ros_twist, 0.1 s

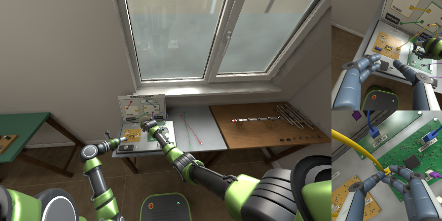R 648 100 821, 29 -11 -95, -50 -86 -5, 0, tips 0 -10 145, 12 12 146, -12 -5 141. L 498 284 955, 62 -6 -79, 21 -95 23, 28, tips 0 23 145, 12 -22 147, -12 -22 147. Base. Camera 110 -4 1668, 67 -5 -74, -7 -100 0

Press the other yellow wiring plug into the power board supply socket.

right_twist: {linear: {x: -0.010, y: 0.006, z: -0.009}, angular: {x: 0.00, y: 0.00, z: 0.00}}
right_gripper: {position: 0.000}
right_thumb: {thumb_x: 0.000, thumb_y: 0.000, thumb_z: 0.000}
right_index: {index_x: 0.000, index_y: 0.000, index_z: 0.000}
right_middle: {middle_x: 0.000, middle_y: 0.000, middle_z: 0.000}
left_twist: {linear: {x: 0.000, y: 0.000, z: 0.000}, angular: {x: 0.00, y: 0.00, z: 0.00}}
left_gripper: {position: 0.028}
left_thumb: {thumb_x: 0.000, thumb_y: 0.000, thumb_z: 0.000}
left_index: {index_x: 0.000, index_y: 0.000, index_z: 0.000}
left_middle: {middle_x: 0.000, middle_y: 0.000, middle_z: 0.000}
cmd_vel: {linear: {x: 0.000, y: 0.000}, angular: {z: 0.00}}
